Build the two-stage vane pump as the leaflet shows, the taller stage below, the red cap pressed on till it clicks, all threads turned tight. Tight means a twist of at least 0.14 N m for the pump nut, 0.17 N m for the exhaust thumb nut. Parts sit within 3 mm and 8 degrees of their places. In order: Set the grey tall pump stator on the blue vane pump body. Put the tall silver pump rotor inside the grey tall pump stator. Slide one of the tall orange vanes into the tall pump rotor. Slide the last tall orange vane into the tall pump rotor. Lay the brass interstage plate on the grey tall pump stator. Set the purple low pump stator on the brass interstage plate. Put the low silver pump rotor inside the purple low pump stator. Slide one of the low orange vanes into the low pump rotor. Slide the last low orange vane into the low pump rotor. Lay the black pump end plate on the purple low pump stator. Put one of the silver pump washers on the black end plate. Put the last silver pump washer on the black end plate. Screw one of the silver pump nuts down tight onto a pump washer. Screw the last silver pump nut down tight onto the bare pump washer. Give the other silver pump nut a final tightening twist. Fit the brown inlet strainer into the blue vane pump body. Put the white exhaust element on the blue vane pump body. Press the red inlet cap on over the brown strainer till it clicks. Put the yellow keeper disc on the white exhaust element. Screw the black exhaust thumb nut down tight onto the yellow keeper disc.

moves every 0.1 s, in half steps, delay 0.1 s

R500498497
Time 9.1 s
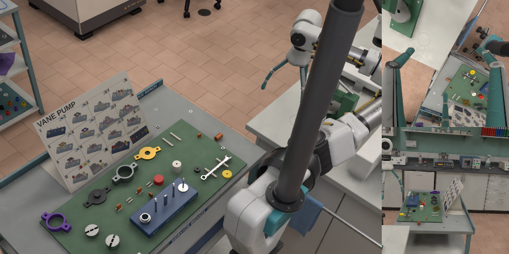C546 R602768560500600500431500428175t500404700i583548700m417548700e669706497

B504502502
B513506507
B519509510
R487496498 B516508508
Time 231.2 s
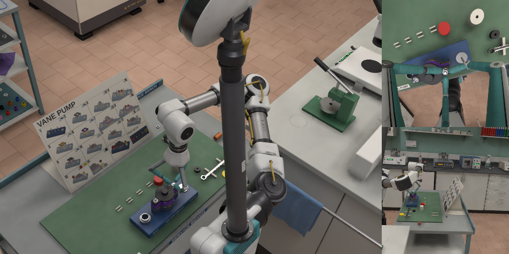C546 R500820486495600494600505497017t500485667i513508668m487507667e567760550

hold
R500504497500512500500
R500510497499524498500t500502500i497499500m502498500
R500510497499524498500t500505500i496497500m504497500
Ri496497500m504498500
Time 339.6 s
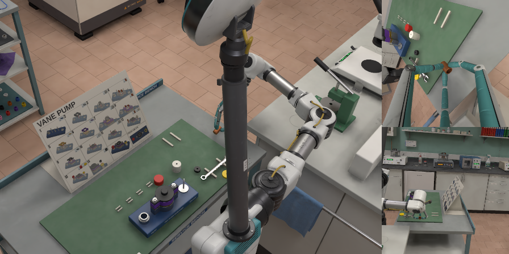C546 R542828569462581455552559562017t500488697i514507698m486507698e629782534

R470492471539500469500
R470492471541500471500t500500501
R468492469541500471500
R468492469539502469500i486499496
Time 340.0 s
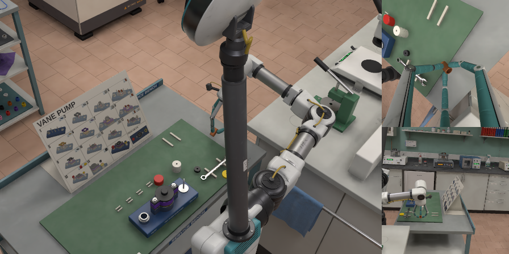C546 R539828566477594474560534572017t500488698i514507698m486507698e628780535

R468494469539500469500t500500499
R468496469539500469500m515498495
R470496468539500469500e451480529
R468496469539500469500t500503499i490495496m510495496
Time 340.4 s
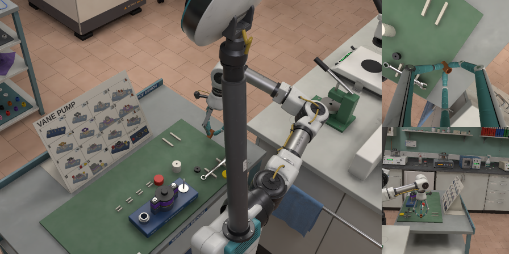C546 R535828563494600496564507576017t500488697i514507698m486507698e622779539

R468496469539500469500
R468498469539500469500i490496497
R468498469539500469500i490498497m511498497
R470500468539500469500
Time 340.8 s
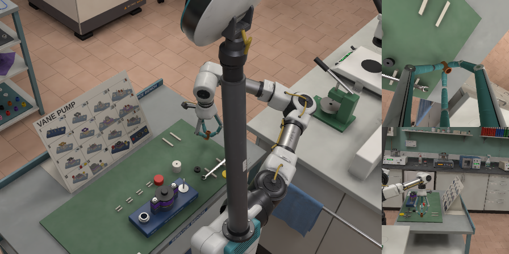C546 R531828560512598518563479575016t500488697i515506698m485505698e611775545

R470500468539500469500e404466527
R471504469538500470500i489498497e403450519
R472506471535500473500e404434511
R479514478529500478500e423440505
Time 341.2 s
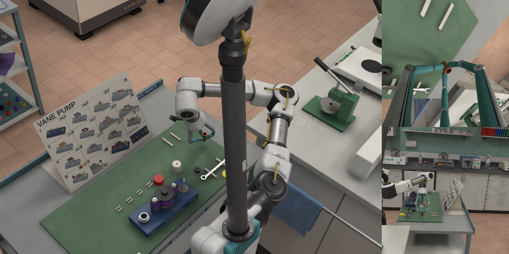C546 R527828557528588538557453568016t500489697i515506698m485506698e595769549

R488524486i489498497e449456499
R496526493e480476498
R502518496i489499497e495488497
hold
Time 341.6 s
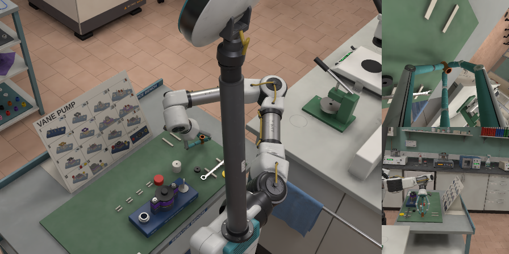C546 R525832555535582546553442562016t500489697i515506698m485506698e584761550

hold
Rm512498497
hold
Rt500501500i490499497m511498497
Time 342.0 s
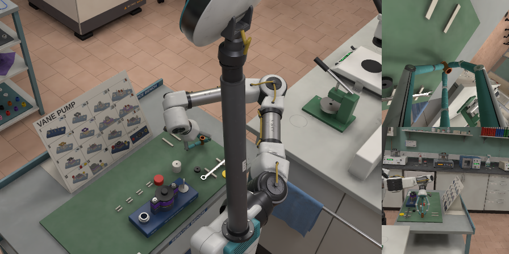C546 R525832555535582546553442562016t500489697i514507698m485506698e583760550

Rt500499500i492500498m509499497
Rt500498501i493500499m508500498
Rt500498501i494501499m507500498
Ri495498498m505499498
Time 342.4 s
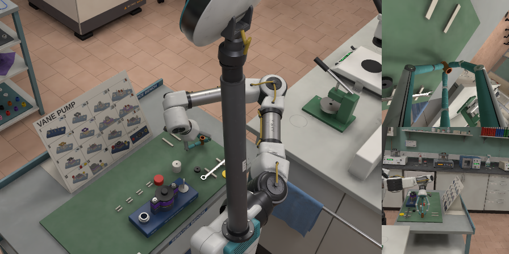C546 R525832555535582546553443562018t500488697i515508698m485507698e583760550

Rt500499500i495498498
Ri496498499
Rt500499500i496500499m505499499
Rm504499499
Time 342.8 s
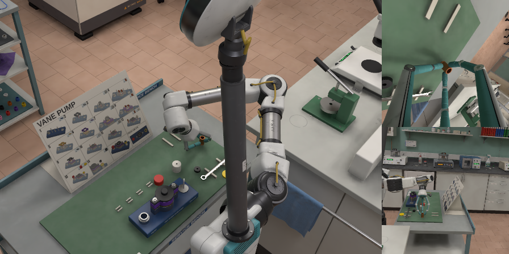C546 R525832555535582546553443562019t500486698i516507698m485507698e583760550

hold
hold
R498502494507500499500m504500499
R496506493513500500500e484490500
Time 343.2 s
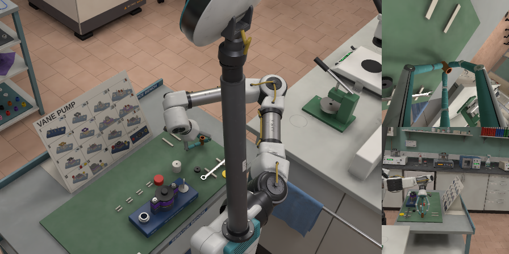C546 R525832555535582546553442562019t500486698i515507698m485507698e583760550

R496510493513500500500e482484500
R498508494i496500499e489486499
R500506497e496492498
hold
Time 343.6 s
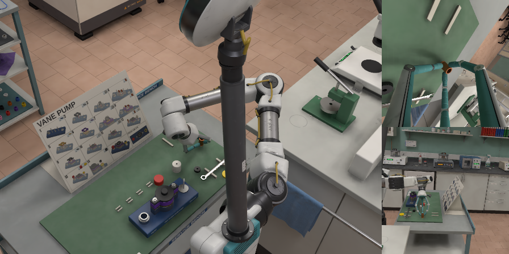C546 R525834555535579551553439559019t500486698i515507698m485507698e580758549

hold
hold
Rt500498501i498500500m503500500
Rt500495502i501502501m499502501
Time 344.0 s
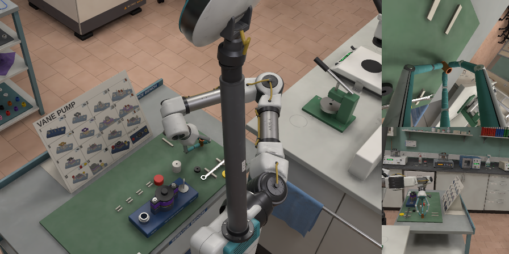C546 R525834555535579551553439559020t500486698i515507698m485507698e580757549

Rt500494502i503503501m497504501
Rt500495501i503503501
hold
R499496496
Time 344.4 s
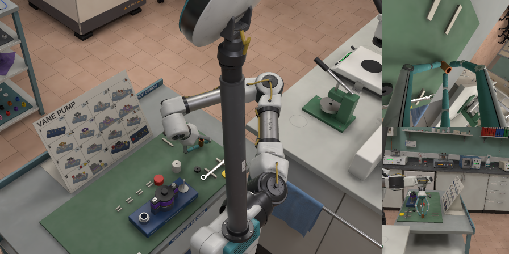C546 R525834555535579551553439559030t500479700i518510700m482511699e580757549

R495494488
R490490482e486484496
R487486479e482478494
R489480481e485470492
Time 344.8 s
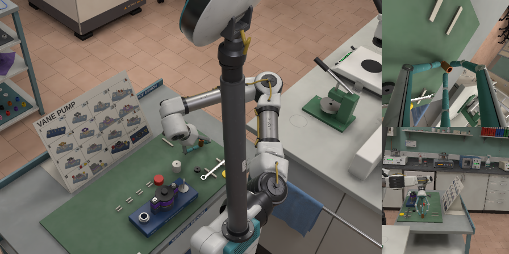C546 R524834554535579551553439559030t500478700i519510700m482511699e579756549

R493470485e492464488
R496456493e503456485
R500452494e508462485
R500454497
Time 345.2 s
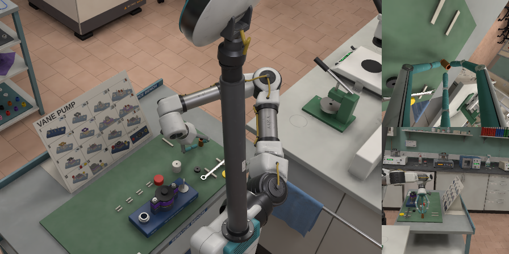C546 R523828552535579551553439559030t500478700i519510700m482511699e577748547

R500470497
hold
hold
hold
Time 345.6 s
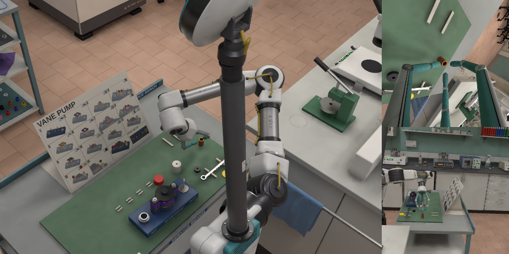C546 R523825552535579551553439559030t500478700i519510700m482511699e578746546

hold
R504494502488502508500t500498500i501501500m498501500
R508492509475502516500
R513490518458504528500i501501500
R518492524447506537500
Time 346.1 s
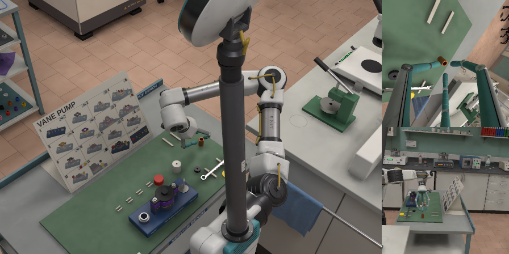C546 R523824552533582546555444562033t500477700i520511700m480512699e582748546

R519494528443506544500
R521496527443508544500
R518498524452506539500
R514500520461504531500
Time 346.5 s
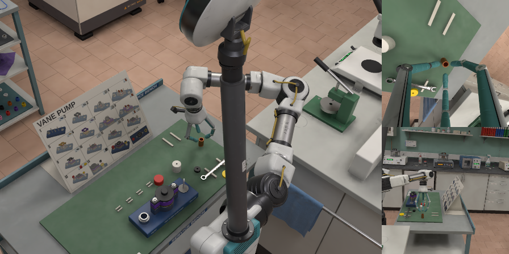C546 R524825555514597518566478572034t500476700i520511700m480512699e603759545

R508500512477502519500
hold
hold
hold
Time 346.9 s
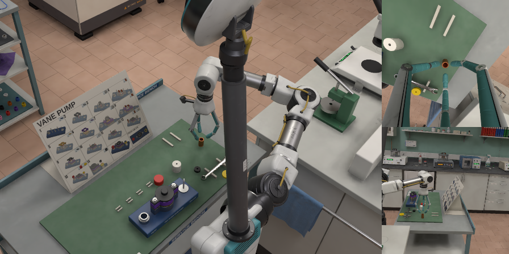C546 R525825557500600501569499572034t500476700i520511700m480512699e612766543

hold
hold
R502512496
R502526496
R502534496e510508497
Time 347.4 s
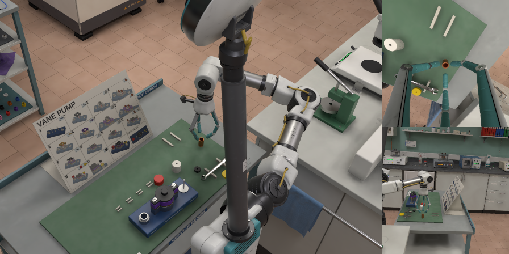C546 R525826556500600501569500572034t500476700i520511700m480512699e612766543

R502532499
R502520499500500500500
R500510497
hold
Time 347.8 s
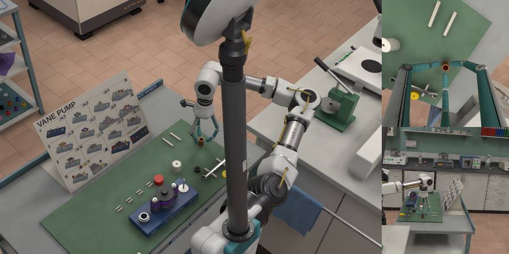C546 R525831556500600501569500572034t500476700i520511700m480512699e613767542

Rt500504500i497498500m502499500
Rt500506500i495497500m504497500
Rt500506500i495497500
R500498497t500506500i495497500m504498500
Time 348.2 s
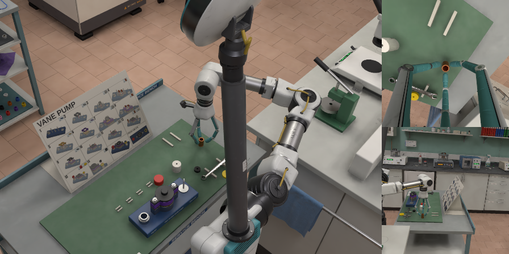C546 R526832556500600500569500572028t500480700i517510700m482511699e613767543

Rt500506500i495497500m504498500
Rt500506500i495497500m504498500
Rt500502499i498499499m501499500
Rt500506498i492496497m506496498
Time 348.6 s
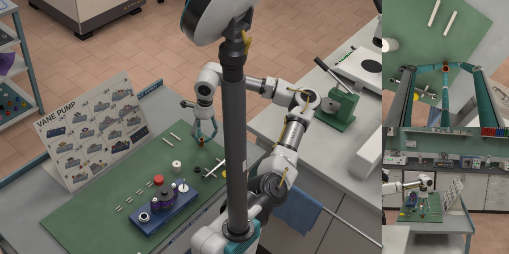C546 R526832556500600500569500572018t500486700i513508701m485509700e613767543

R500496497t500508496i490494495m509494496
R500484497t500507497
R500468497m509495497
R500456497i491494497
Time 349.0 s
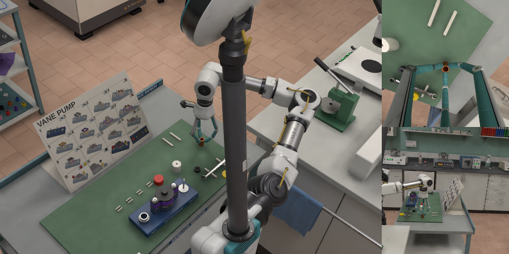C546 R526832556500600500569500572017t500487699i512508699m486508699e613767542

R500454497m509496497
R500466497
hold
R499490496
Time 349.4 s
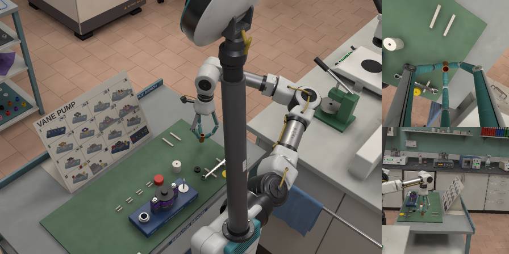C546 R526825556500600500569500572017t500487699i512508699m486509699e613765542

hold
hold
hold
R493482482
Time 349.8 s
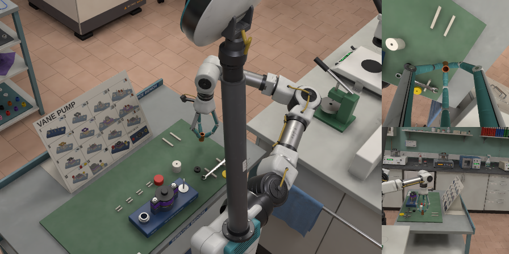C546 R525824556500600500569500572017t500487699i512508699m486509699e612765543

R483466465
R470454437
R457448413e461462507
R446448394e448452507
